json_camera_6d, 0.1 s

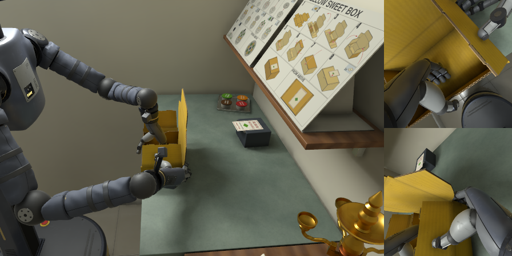R -70 115 1006, -18 -33 93, 89 34 29, 96, tips 16 -8 123, 21 104 125, 4 107 125, -11 110 120, -28 104 102. L -170 103 1116, -52 80 32, -85 -45 -27, 51, tips 15 -14 124, 21 -80 125, 4 -79 125, -13 -80 121, -28 -83 110. Base. Camera 717, 4 -85 -53
{"right": {"position": [-0.070, 0.115, 1.006], "rotation": [0.409, -0.882, -0.233, 0.894, 0.336, 0.295], "gripper": 0.096, "thumb": [0.016, -0.008, 0.123], "index": [0.021, 0.104, 0.125], "middle": [0.004, 0.107, 0.125], "ring": [-0.011, 0.110, 0.120], "little": [-0.028, 0.104, 0.102]}, "left": {"position": [-0.170, 0.103, 1.116], "rotation": [0.075, 0.411, -0.908, -0.853, -0.445, -0.272], "gripper": 0.051, "thumb": [0.015, -0.014, 0.124], "index": [0.021, -0.080, 0.125], "middle": [0.004, -0.079, 0.125], "ring": [-0.013, -0.080, 0.121], "little": [-0.028, -0.083, 0.110]}, "base": [0.000, 0.000, 0.000]}

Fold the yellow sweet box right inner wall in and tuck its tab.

{"right": {"position": [-0.073, 0.119, 1.020], "rotation": [0.371, -0.895, -0.248, 0.923, 0.326, 0.203], "gripper": 0.096, "thumb": [0.016, -0.008, 0.123], "index": [0.021, 0.106, 0.124], "middle": [0.004, 0.106, 0.125], "ring": [-0.013, 0.105, 0.122], "little": [-0.028, 0.104, 0.102]}, "left": {"position": [-0.171, 0.112, 1.124], "rotation": [0.076, 0.406, -0.911, -0.839, -0.467, -0.279], "gripper": 0.054, "thumb": [0.015, -0.019, 0.124], "index": [0.021, -0.081, 0.125], "middle": [0.004, -0.094, 0.127], "ring": [-0.014, -0.091, 0.122], "little": [-0.028, -0.083, 0.110]}, "base": [0.000, 0.000, 0.000]}
